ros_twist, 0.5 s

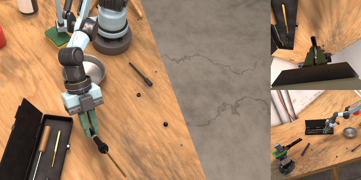R 430 -146 124, 60 11 -79, -25 97 -5, 12. Camera 780 -180 867, -51 21 -83, 24 97 10

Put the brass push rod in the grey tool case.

twist: {linear: {x: -0.063, y: -0.156, z: -0.032}, angular: {x: 0.11, y: 0.55, z: -0.92}}
gripper: {position: 0.000}
